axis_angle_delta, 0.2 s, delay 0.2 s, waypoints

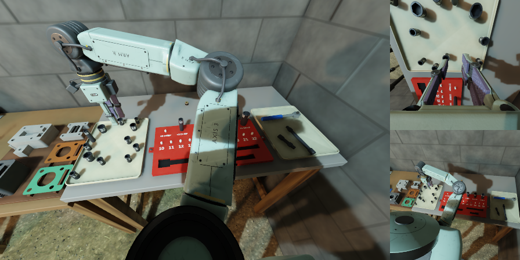R 662 215 119, -1 -1 -100, 100 -2 -1, 31. Base. Camera 235 -13 460, 68 -11 -73, -16 -99 0

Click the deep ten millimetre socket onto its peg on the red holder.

position: 0.3 10.7 -0.7; rotation: 0.02 -0.96 0.27 0.6
base: 0.0 0.0 0.0
